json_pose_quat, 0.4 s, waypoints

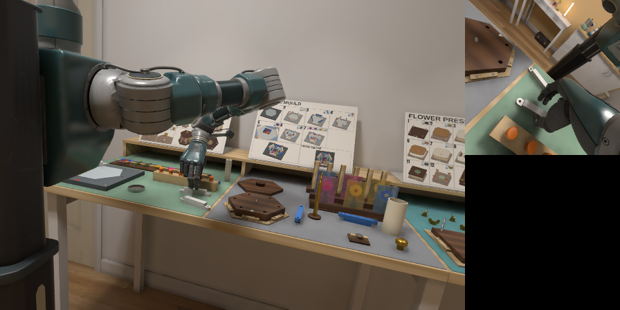R 428 -198 39, 0 0 -100, -100 4 0, 30, tips 15 24 124, 24 70 125, 7 69 125, -10 40 66, -22 39 60. Base. Camera -441 -377 334, 98 7 -20, 10 -99 10
{"arm": {"position": [0.428, -0.198, 0.039], "rotation": [0.002, -0.694, 0.720, -0.001], "gripper": 0.030, "thumb": [0.015, 0.024, 0.124], "index": [0.024, 0.070, 0.125], "middle": [0.007, 0.069, 0.125], "ring": [-0.010, 0.040, 0.066], "little": [-0.022, 0.039, 0.060]}, "base": [0.000, 0.000, 0.000]}

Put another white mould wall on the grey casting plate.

{"arm": {"position": [0.429, -0.198, 0.021], "rotation": [0.002, -0.696, 0.718, 0.001], "gripper": 0.018, "thumb": [0.015, 0.030, 0.124], "index": [0.024, 0.064, 0.125], "middle": [0.006, 0.061, 0.125], "little": [-0.021, 0.039, 0.060]}}
